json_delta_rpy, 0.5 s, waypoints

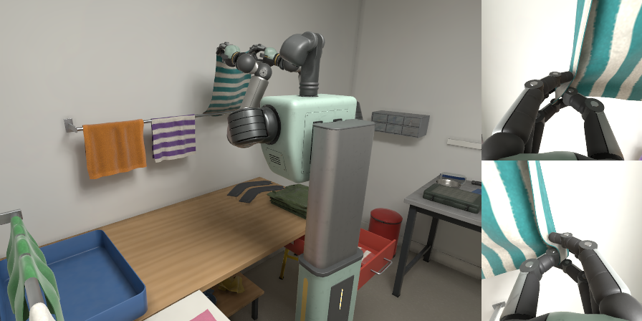R 640 -160 1637, 90 36 26, -24 -10 97, 0, tips 0 0 143, 23 -10 142, 0 13 150, -23 -12 139. L 606 34 1633, 97 -4 26, 26 -1 -97, 0, tips 0 0 142, 23 8 143, 0 -12 150, -23 11 140. Base. Camera -687 726 1550, 81 -50 -30, -52 -85 1

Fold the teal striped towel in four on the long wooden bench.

{"right": {"position": {"x": 0.3, "y": -0.9, "z": 48.8}, "rotation": {"roll": -0.1, "pitch": -0.1, "yaw": -0.1}, "thumb": {"thumb_x": 0.0, "thumb_y": 22.5, "thumb_z": -15.8}, "index": {"index_x": 0.0, "index_y": -4.3, "index_z": -3.0}, "middle": {"middle_x": 0.0, "middle_y": -26.7, "middle_z": -11.9}, "ring": {"ring_x": 0.0, "ring_y": -0.1, "ring_z": 0.0}}, "left": {"position": {"x": 0.0, "y": 1.1, "z": 48.8}, "rotation": {"roll": 0.0, "pitch": 0.0, "yaw": 0.2}, "thumb": {"thumb_x": 0.0, "thumb_y": -21.6, "thumb_z": -15.1}, "index": {"index_x": 0.0, "index_y": 7.0, "index_z": -4.6}, "middle": {"middle_x": 0.0, "middle_y": 25.2, "middle_z": -11.4}, "ring": {"ring_x": 0.0, "ring_y": 0.3, "ring_z": -0.9}}}
